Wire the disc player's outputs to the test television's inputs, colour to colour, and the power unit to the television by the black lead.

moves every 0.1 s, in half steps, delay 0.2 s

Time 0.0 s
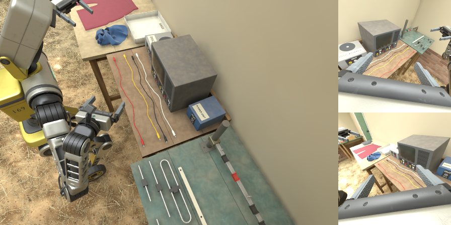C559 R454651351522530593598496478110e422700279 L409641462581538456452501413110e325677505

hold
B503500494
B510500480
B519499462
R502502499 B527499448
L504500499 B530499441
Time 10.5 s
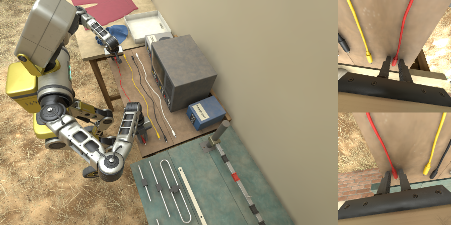C559 R484731341519592465589500546022e462666291 L427731490488592538405500470022e380673516

hold
hold
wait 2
R501488502 L502488501
R501472502 L504472501
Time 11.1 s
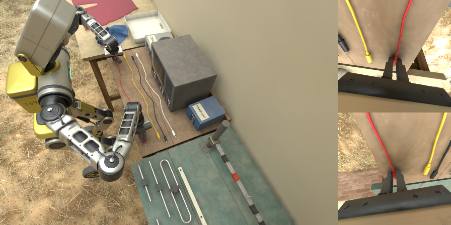C559 R484731341518592464589500546011e462666291 L427731490488592538405500470010e380673516

R502452506500494500500 L504452501500508500500
R500440516500484500500 L508440500501516502500
R501440533500474500500e510470516 L517442502501526502500
R503452549500468500500 L526454503500534500500
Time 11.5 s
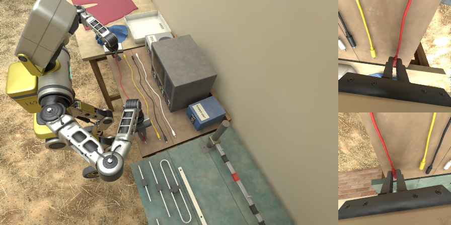C559 R484722343520592466586500551011e462662291 L428722490490592539403500475010e380670517

R505472563500464500500 L535474505500538500500
R504490576500464500500 L541490506500538500500
R505498579500464500500 L543498505500538500500
R505500581500464500500 L543500505499538498500
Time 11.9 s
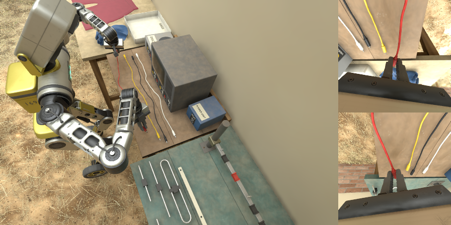C559 R485716356528592472570500571011e468659299 L435716491500592540400500502010e381668517

R505500581500464500500 L543500505500538500500
R505502581500464500500 L543500505500538500500
R503502580502464499500 L543500505500538500500
R503500580502464499500 L542500503500538500500
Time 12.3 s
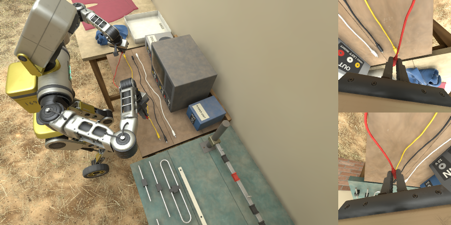C559 R486716373535592480549501587011e474658313 L444716492512592538405500530010e382668517

R505498579500464500500e513490557 L543500505499538498500
R505500581500464500500 L543500505499538498500e502492499
R505500581502464499500 L541500506500538500500
R505500579502464499500 L542500503500538500500
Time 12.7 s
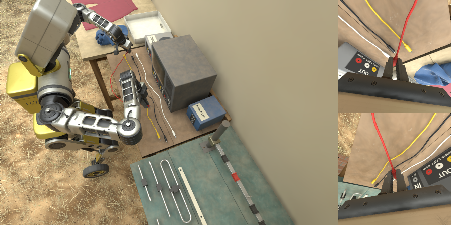C559 R487716388538592489527501596011e476658322 L452716493521592534415500552010e383668517

R503502580500464500500 L542502503498538501500
R503504580500464500500 L541504506500538500500
R505506579500464500500 L541506506500538500500
R504508578502464499500 L541508506500538500500
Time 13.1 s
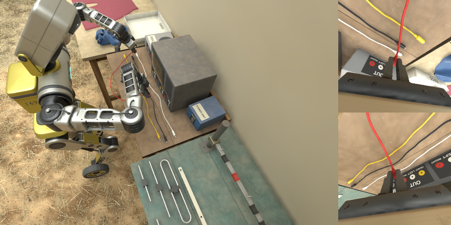C559 R488716406540592499501500600011e478657334 L461716494529592527433500574010e384667517

R504508569502464499500 L536508505499538498500
R503508555500466500500 L530508502499536498500
R502506537500472500500 L519506503500530500500
R502506522502480499500 L513504501500522500500
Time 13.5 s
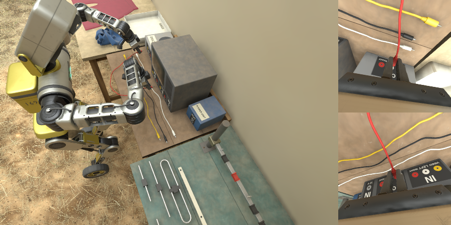C559 R489718423538592511471500596011e478659345 L470718495536592516459500591010e385668516

R501502510502488499500
L502500499
R500500500 L500500500500500500500
hold
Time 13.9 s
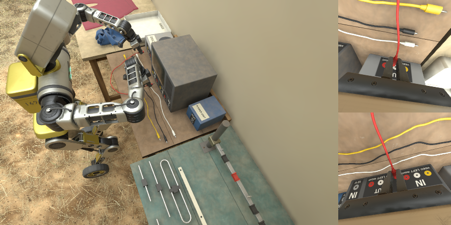C559 R489718426537592516462500592011e478659346 L472718495538592513468500595010e385668516

hold
R500500506 L503500497
R500500515 L508500492
R499502525 L513502486
R498506532 L516506483
R503514532 L519514485
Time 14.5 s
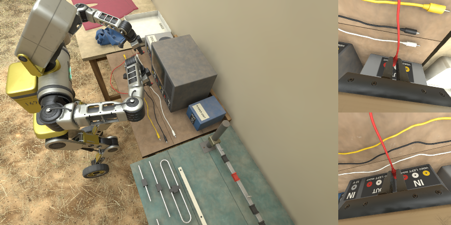C559 R489719429537592515462500592011e477660349 L474718493538592513468500595010e387669516

R507520527 L518518489
R509520518 L515518496
R509514510 L511514501
R510506506 L509508502
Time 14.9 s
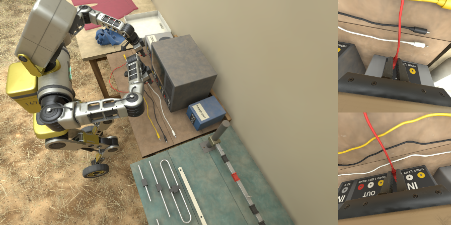C559 R490722434537592515462500592011e476662355 L477722491538592513468500595010e391670515

R510502506 L511502501
R510500506 L511500503
R509500504 L511498503
R512498505 L512498505
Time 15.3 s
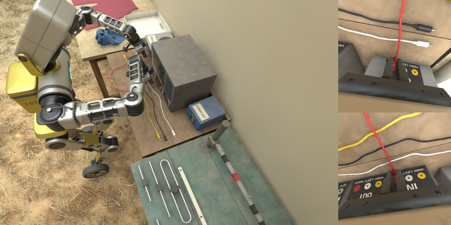C559 R492723436537592515462500592011e476663355 L479723491538592512468500595010e392671514

R516498506500500500500 L514498505
R519498507 L516498506
R519498507 L521498507
R521498509 L523498508
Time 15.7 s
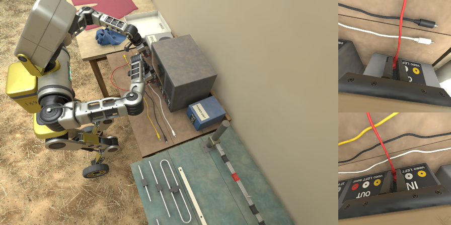C559 R494723436536592515462500592011e476663356 L481723492537592512468500595010e394671513

R525500510 L525498510
hold
R519500507
hold
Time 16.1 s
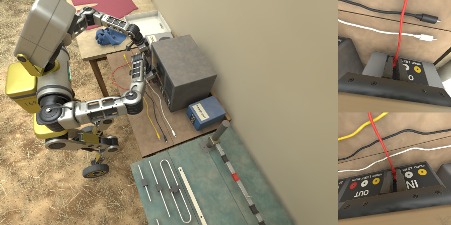C559 R496723437535593514462500592011e475663358 L483723492536593512468500595010e396671513

hold
R509500504 L509500504
R502500499503500495512 L502500499501500496512
R500500500 L500500500501500496500
hold
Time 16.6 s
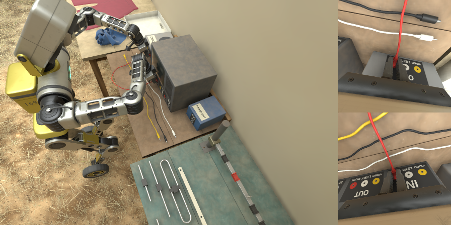C559 R496723437536592515462500593021e476663357 L483722493537592512468500595023e396671513

hold
hold
R495494497 L496492499
R488484493 L493484498
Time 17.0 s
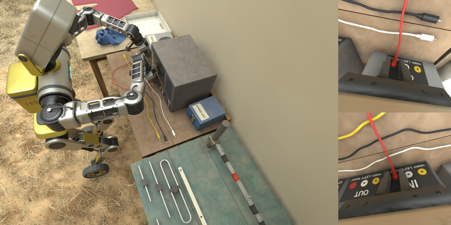C559 R496723437537592515462500592023e476663357 L483723493538592512468500595022e396671513

R478472489500502500500 L491474496500498500500
R475466484500506500500 L487470497500494500500
R480468472500514500500 L485470498500484500500
R488474462500524500500 L484474500500472500500
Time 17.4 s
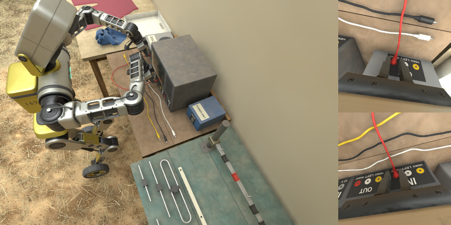C559 R492718435537592515464500593023e476660355 L481718492538592513467500594022e394669514

R500484448500532500500 L486484502502466499500
R510494437500534500500 L487494506502462499500
R517500427500534500500 L486500508500462500500
R520502422499534498500 L486500508500462500500
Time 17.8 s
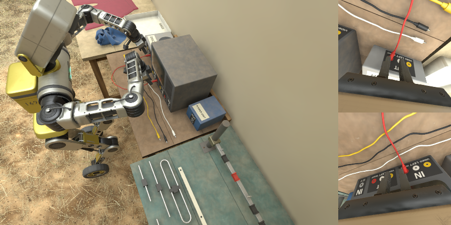C559 R491714424540591507484500599023e477657349 L478714492534591522445500584022e395668513

R523500423499534498500 L485500506500462500500
R525500423500534500500 L485500506500462500500
R525500423500536500500 L486500508500462500500
R525502425498534501500 L486502508502462499500e515496494
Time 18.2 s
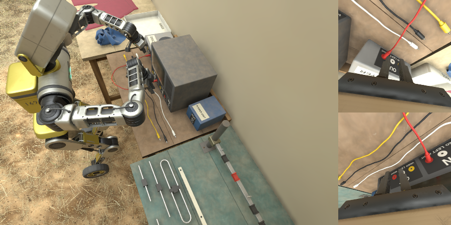C559 R495714410541591498506499600023e478657341 L475714494528591530426500568022e397668513

R528502426498534499500 L486502508502462499500e515496494
R530500426499534498500 L486500508500462500500e513500494
R532500427499534498500 L484500509500460500500e513500494
R534500427500534500500 L484500509500462500500
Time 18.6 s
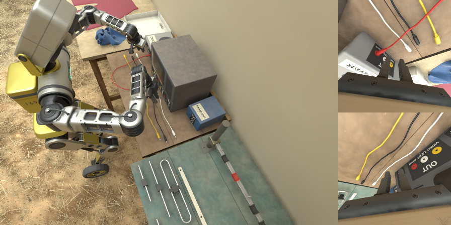C559 R501714393540591487531500595023e478657330 L472714495518591537410500544022e399668512

R534500427498534501500 L486500508502462499500
R535500428498534501500 L486500508502462499500
R537504430499534498500 L486504508501462502500
R539508429499534498500 L486508508501462502500e511496495
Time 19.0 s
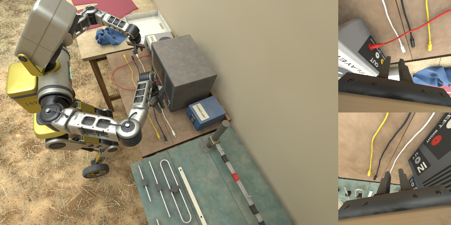C559 R509714376535591476557500582023e476657319 L468714498506591542401500513022e402668510

R539516429498534499500 L485516506500462500500e511492495
R538524434498534501500 L486522508500462500500e509498495
R538528442500534500500 L488526508500462500500e511492495
R536526455499532498500 L489524505502464499500e509496495
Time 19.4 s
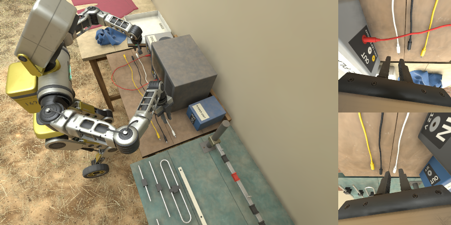C559 R516717362529590468574500567023e474658314 L465717499495591541401500488022e404668510

R531520471499528498500 L493516504502470499500e509498495
R525512487499520498500 L496512501500478500500e509496495
R515504496500510500500 L498506501500488500500
hold
